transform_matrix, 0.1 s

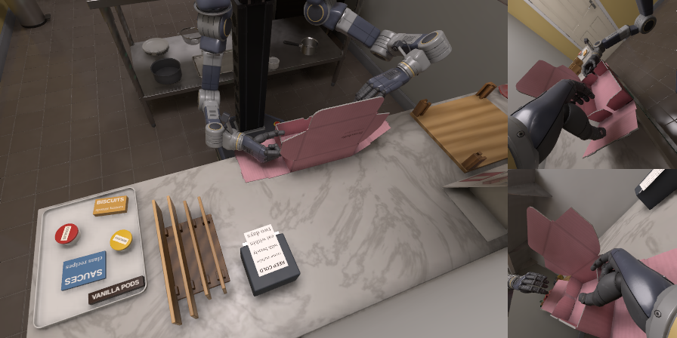R 546 -112 896, 2 100 3, 100 -2 0, 36, tips 17 11 126, 16 81 126, 7 44 70, -9 40 62, -21 39 56. L 534 176 958, 14 -23 -96, 5 97 -23, 67, tips 15 -5 125, 21 -86 126, 4 -87 126, -13 -87 122, -28 -90 109. Base. Camera 1029 -407 1567, -52 20 -83, 33 94 3
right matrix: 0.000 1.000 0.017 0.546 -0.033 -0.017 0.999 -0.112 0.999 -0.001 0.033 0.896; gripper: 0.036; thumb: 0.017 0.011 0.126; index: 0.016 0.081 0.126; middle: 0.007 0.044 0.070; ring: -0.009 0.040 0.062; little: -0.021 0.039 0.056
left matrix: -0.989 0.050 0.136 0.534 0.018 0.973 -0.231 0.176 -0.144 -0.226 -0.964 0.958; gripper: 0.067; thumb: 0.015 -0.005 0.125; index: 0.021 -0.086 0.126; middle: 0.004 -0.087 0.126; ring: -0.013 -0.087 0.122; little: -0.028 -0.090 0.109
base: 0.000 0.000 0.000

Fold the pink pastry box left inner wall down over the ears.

right matrix: 0.003 1.000 0.017 0.545 -0.034 -0.017 0.999 -0.112 0.999 -0.003 0.034 0.893; thumb: 0.015 0.010 0.125; index: 0.016 0.083 0.126; middle: 0.007 0.044 0.067; ring: -0.010 0.040 0.060; little: -0.021 0.040 0.054
left matrix: -0.990 0.065 0.124 0.528 0.023 0.948 -0.317 0.229 -0.138 -0.311 -0.940 0.964; gripper: 0.049; thumb: 0.015 -0.015 0.125; index: 0.021 -0.078 0.126; middle: 0.004 -0.078 0.126; ring: -0.013 -0.079 0.122; little: -0.028 -0.080 0.109
